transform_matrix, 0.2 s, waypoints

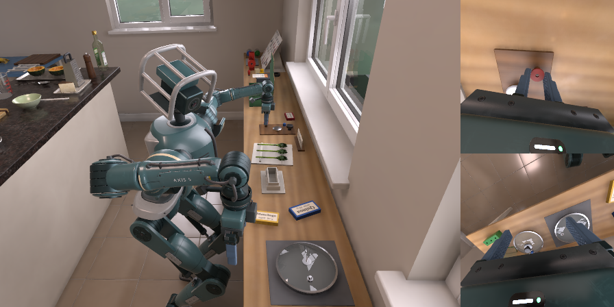R 339 -466 277, 0 0 -100, 0 100 0, 110. L 282 631 42, -1 0 -100, 0 100 0, 26. Base. Camera 455 -972 859, -20 82 -54, 98 22 -4
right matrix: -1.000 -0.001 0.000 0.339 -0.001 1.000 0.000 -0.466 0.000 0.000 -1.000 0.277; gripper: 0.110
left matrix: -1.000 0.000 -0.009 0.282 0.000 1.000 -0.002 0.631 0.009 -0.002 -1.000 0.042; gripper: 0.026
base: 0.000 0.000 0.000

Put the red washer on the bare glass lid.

right matrix: -1.000 -0.001 0.001 0.339 -0.001 1.000 0.000 -0.466 -0.001 0.000 -1.000 0.277
left matrix: -1.000 0.000 0.000 0.288 0.000 1.000 0.001 0.612 0.000 0.001 -1.000 0.112; gripper: 0.014
